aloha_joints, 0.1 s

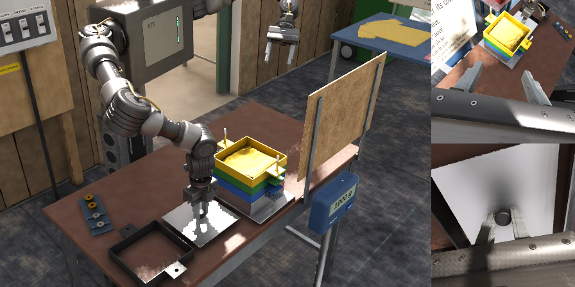R joints 82 36 -117 91 -59 -7 -25, 506 -297 49, -1 0 -100, 17 99 0, 27. L joints 108 62 -96 122 -48 19 89, 488 209 399, 20 -67 -71, -96 -28 0, 71. Torso joints 830. Base. Camera 1163 -1184 1049, -47 69 -55, 82 57 1
[1.891, 1.074, -1.676, 2.133, -0.838, 0.326, 1.558, 0.65, 1.436, 0.621, -2.040, 1.596, -1.026, -0.114, -0.436, 0.25, 0.830, 0.000, 0.000, 0.000]

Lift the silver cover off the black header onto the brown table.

[1.891, 1.076, -1.675, 2.136, -0.837, 0.326, 1.558, 0.65, 1.414, 0.609, -2.041, 1.577, -1.011, -0.125, -0.443, 0.00, 0.830, 0.000, 0.000, 0.000]
